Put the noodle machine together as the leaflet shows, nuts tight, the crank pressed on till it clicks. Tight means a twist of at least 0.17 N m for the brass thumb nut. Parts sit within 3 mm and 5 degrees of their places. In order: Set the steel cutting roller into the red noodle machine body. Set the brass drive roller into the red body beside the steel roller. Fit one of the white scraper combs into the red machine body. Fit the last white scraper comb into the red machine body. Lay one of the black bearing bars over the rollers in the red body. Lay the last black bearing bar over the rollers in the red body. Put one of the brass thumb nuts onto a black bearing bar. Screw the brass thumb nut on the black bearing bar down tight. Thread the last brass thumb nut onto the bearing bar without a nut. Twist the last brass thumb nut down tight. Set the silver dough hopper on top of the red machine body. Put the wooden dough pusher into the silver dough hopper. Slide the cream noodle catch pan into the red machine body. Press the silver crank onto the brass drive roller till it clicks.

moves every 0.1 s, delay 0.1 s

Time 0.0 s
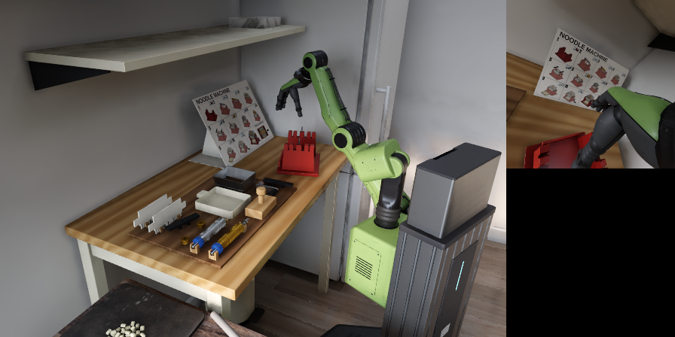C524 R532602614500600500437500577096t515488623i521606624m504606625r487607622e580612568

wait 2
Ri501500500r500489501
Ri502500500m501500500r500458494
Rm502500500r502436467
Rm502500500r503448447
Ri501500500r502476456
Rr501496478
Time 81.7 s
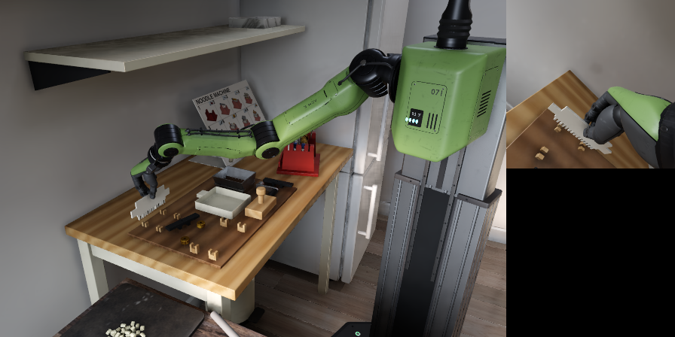C524 R423632503507598517409499542000t515538624i525552625m506552626r490542557e508596518

R497458457500482499500
R498458459500483500500
R499461463500484501500
R500469472500487501500
R500478481500491500500
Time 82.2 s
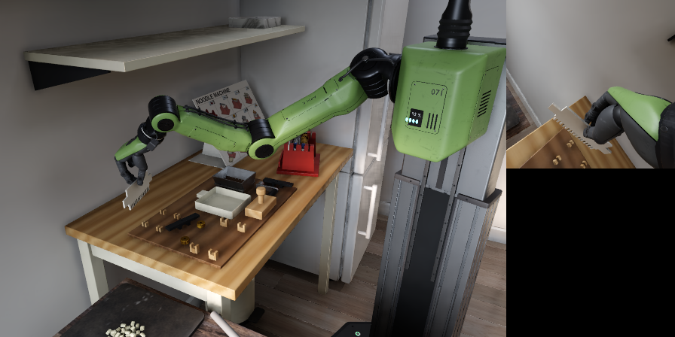C524 R422611482502598519401500513000t515538624i525552625m506552626r490543556e504591506

R500489490500496500500
hold
R500500499
hold
hold
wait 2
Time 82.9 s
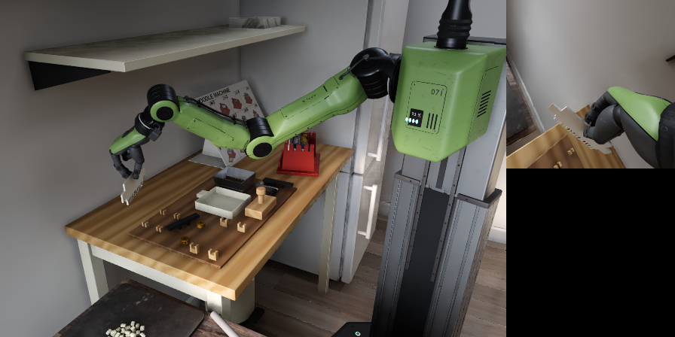C524 R422605477501598519400500505000t515538624i525552625m506552626r490543556e502590503

hold
B498500500
B494500499
B488500498
B481500498
B474500497
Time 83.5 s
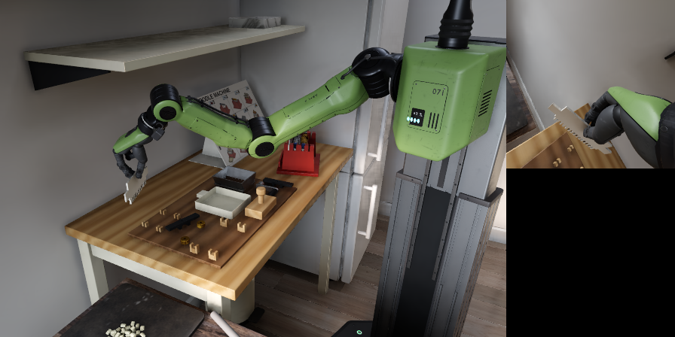C524 R424605480501598519400500505000t515538624i525552625m506552626r490543556e504590504

B468500496
B462500496
B457500495
B451500495
B446500494
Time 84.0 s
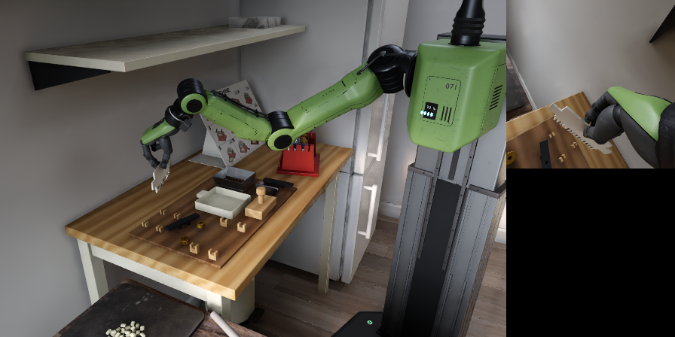C524 R436605494501598519400500507000t515538624i525552625m506552626r490543556e517590518

B442500493
B438501492
B435501493
B431500494
B429500494
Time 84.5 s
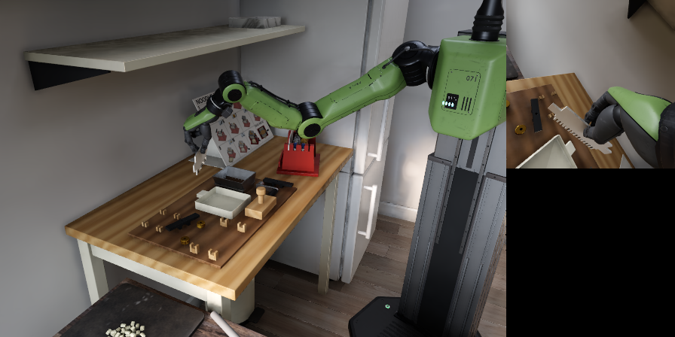C524 R462605524501598519400500509000t515538624i525552625m506552626r490543556e541590543

B427501492
B426501491
B426501493
B426500493
Ri495486494m498485491 B427501493
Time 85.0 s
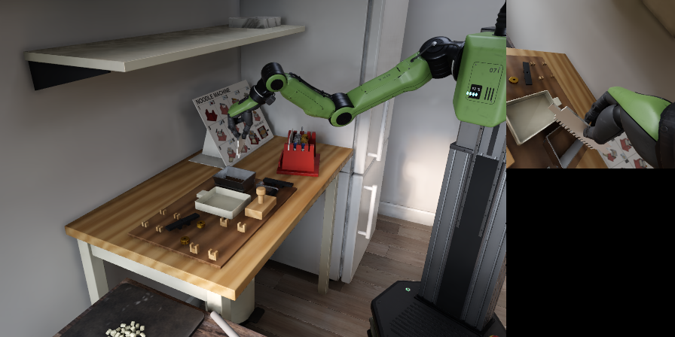C524 R492605555502598518401500512000t515538624i525552625m506552626r490543556e571590572

B427501492
B429501493
B432500495
B435500494
Ri500486494 B438500493
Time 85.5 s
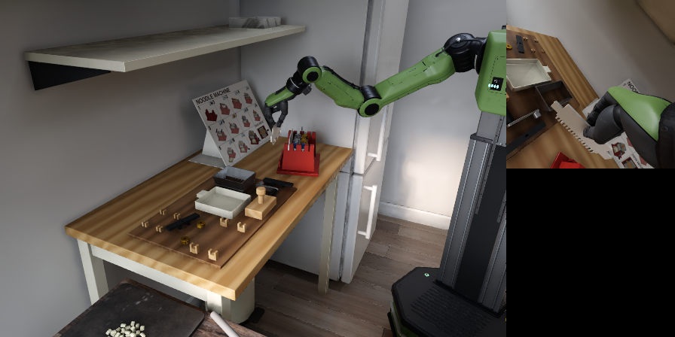C524 R521605584502598518401499515000t515538624i520552625m508551625r490543556e601590599

B442501493
B447500494
B452500495
B457500496
B462500495
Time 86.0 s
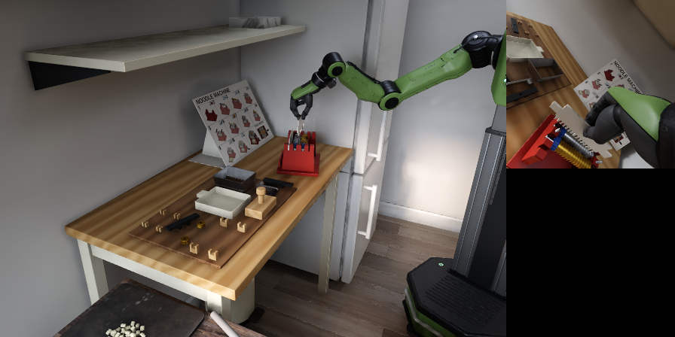C524 R544605607503598518401499517000t516538624i522552625m508551625r490543556e625590620

B469500497
Rt501527488 B475500497
B481500497
B488500498
B495500499
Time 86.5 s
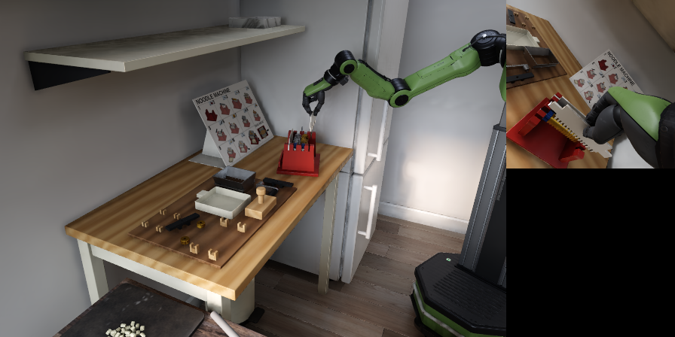C524 R556605617503598518402499518000t516538624i522552625m508551625r490543556e638590632

hold
hold
hold
hold
hold
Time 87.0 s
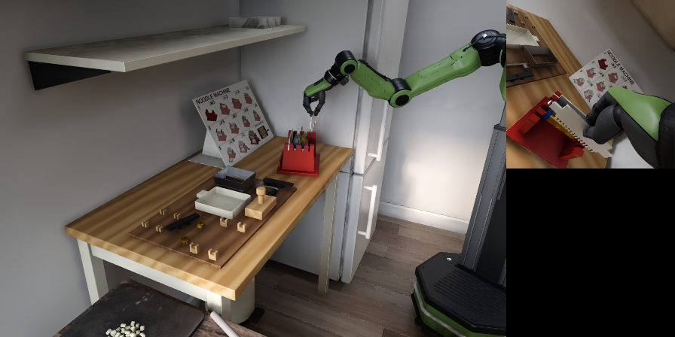C524 R556605618503598518402500518000t516538624i522552625m508551625r490543556e639590633

hold
hold
R497506495501497501500
R494512492501493503500
R495519492502493503500
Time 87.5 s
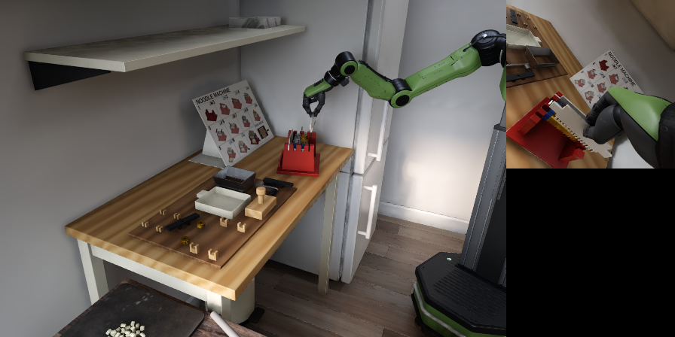C524 R555607617501598519401499515000t516538624i522552625m508551625r490543556e640590632

R496520494501495502500t500527487i498487494
R498516497
R500510499
R500505499i497489495
hold
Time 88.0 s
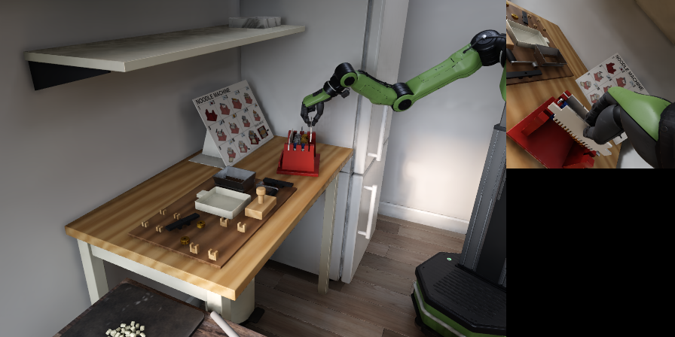C524 R554615615498598520401496509000t515538624i523551625m508551625r490543556e642594632

hold
hold
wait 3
R501505500
R501511500
R501514501
